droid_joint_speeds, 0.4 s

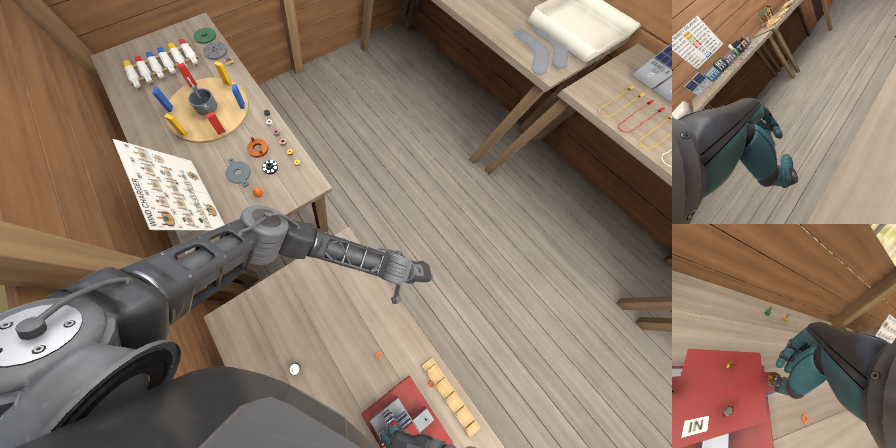R joints 28 80 -119 121 72 -13 -89, -15 -278 167, -1 0 -100, -44 90 0, 17, tips 15 30 124, 24 63 126, 6 63 125, -10 40 66. L joints 46 3 -97 68 31 -33 30, 410 -165 157, 0 0 -100, -51 86 0, 18, tips 17 -24 107, 17 -70 108, 6 -43 74, -10 -40 66. Torso joints 739. Base. Camera 208 24 996, 30 15 -94, 44 -90 0

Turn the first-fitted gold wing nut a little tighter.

[0.02, -0.12, -0.09, -0.14, 0.09, 0.10, -0.05, 0.82, 0.000, 0.000, 0.000, 0.000, 0.000, 0.000, 0.000, 0.000, 0.000, 0.000, 0.000, 0.000, 0.00, 0.00, 0.00, 0.00, 0.00, 0.00, 0.00, 0.81, 0.000, 0.000, 0.000, 0.000, 0.000, 0.000, 0.000, 0.000, 0.000, 0.000, 0.000, 0.000, 0.001, 0.000, 0.000, 0.000]
